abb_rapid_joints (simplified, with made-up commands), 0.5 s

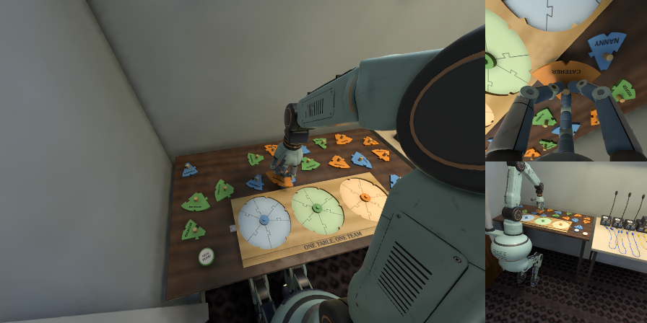R joints 6 5 114 3 49 -23, 397 -40 862, 1 1 -100, 97 25 1, 7, tips 0 -11 146, 10 6 146, -10 6 146. Torso joints 121. Base. Head -13 50. Camera 65 193 1367, 63 -14 -76, -22 -98 0
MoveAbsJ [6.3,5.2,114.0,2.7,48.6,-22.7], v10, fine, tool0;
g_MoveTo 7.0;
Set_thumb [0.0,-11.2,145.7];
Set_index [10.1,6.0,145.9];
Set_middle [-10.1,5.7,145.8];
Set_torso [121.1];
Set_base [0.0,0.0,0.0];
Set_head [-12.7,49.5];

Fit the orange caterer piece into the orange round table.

MoveAbsJ [28.0,2.9,119.3,8.1,47.2,-14.0], v300, fine, tool0;
g_MoveTo 0.0;
Set_thumb [0.0,2.9,138.4];
Set_index [-8.3,-4.8,133.4];
Set_middle [8.3,-5.0,133.4];
Set_base [-0.1,0.0,0.0];
